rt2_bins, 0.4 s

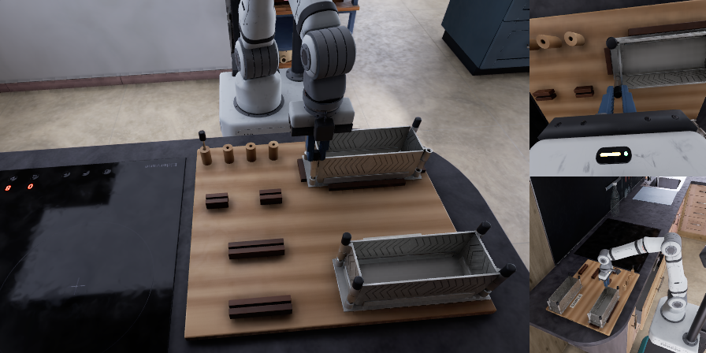R 499 94 116, -1 1 -100, 1 100 1, 13. Base. Camera 990 -39 626, -65 3 -76, 8 100 -2

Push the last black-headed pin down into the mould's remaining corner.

0 128 128 128 129 128 128 183 128 128 128
